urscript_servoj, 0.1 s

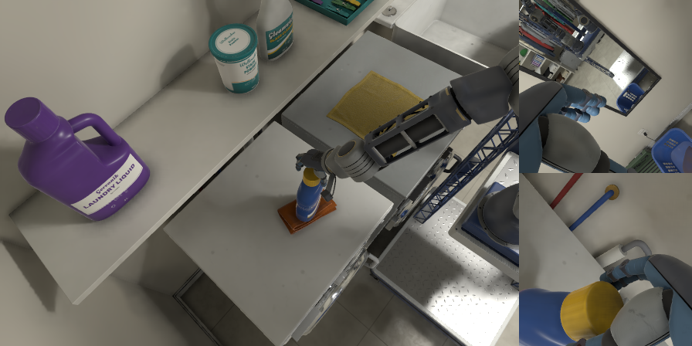R joints 77 27 28 111 107 -34 -85, 463 -597 264, 0 0 -100, 0 -100 0, 69, tips 12 -1 104, 19 79 105, 5 81 105, -9 34 55. L joints -14 -8 36 49 -25 111 36, 388 -51 776, 0 0 -100, -100 0 0, 81, tips 13 10 103, 18 -89 104, 3 -89 105, -11 -90 102. Torso joints 653. Camera 798 -367 1087, -26 -37 -89, -68 73 -10
servoj([1.3512, 0.4752, 0.4955, 1.9337, 1.8596, -0.5941, -1.4795]) # right
rq_move(38) # right
set_thumb([0.012, -0.001, 0.104]) # right
set_index([0.019, 0.079, 0.105]) # right
set_middle([0.005, 0.081, 0.105]) # right
set_ring([-0.009, 0.034, 0.055]) # right
servoj([-0.2446, -0.1422, 0.6211, 0.8553, -0.4282, 1.9309, 0.6290]) # left
rq_move(0) # left
set_thumb([0.013, 0.010, 0.103]) # left
set_index([0.018, -0.089, 0.104]) # left
set_middle([0.003, -0.089, 0.105]) # left
set_ring([-0.011, -0.090, 0.102]) # left
set_torso([0.653])

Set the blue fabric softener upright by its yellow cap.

rq_move(65) # right
set_thumb([0.013, 0.004, 0.104]) # right
set_index([0.019, 0.075, 0.105]) # right
set_middle([0.005, 0.076, 0.105]) # right
